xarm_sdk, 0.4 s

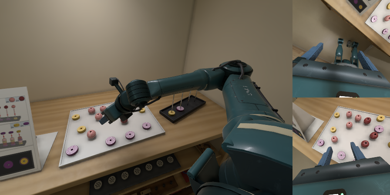R 477 -194 138, 67 21 -71, 30 -95 0, 58. L 375 181 324, 0 0 -100, 0 -100 0, 110. Base. Head -41 31. Camera 97 -59 450, 65 -56 -51, -66 -76 0
right.set_servo_cartesian([477.5, -194.2, 137.5, 179.8, -44.8, 17.7])
right.set_gripper_position(447)
left.set_servo_cartesian([375.4, 180.7, 323.7, -180.0, 0.0, 0.1])
left.set_gripper_position(850)
base.move(0.0, 0.0, 0.0)
head.move(-40.9, 31.0)

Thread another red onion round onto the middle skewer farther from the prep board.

right.set_servo_cartesian([506.2, -104.6, 102.4, 179.7, -44.7, 20.8])
left.set_servo_cartesian([375.4, 180.7, 323.5, -180.0, 0.0, 0.1])
head.move(-40.9, 30.9)
